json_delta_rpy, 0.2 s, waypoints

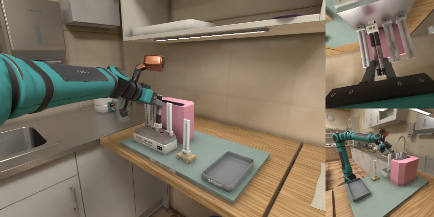R 719 -16 208, 79 -37 -48, 43 90 0, 25. Camera 20 -277 401, 91 31 -28, 32 -95 -2

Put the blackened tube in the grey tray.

{"arm": {"position": {"x": -27.2, "y": 6.8, "z": 12.4}, "rotation": {"roll": 6.1, "pitch": 12.1, "yaw": 0.9}, "grip": 0.17}}
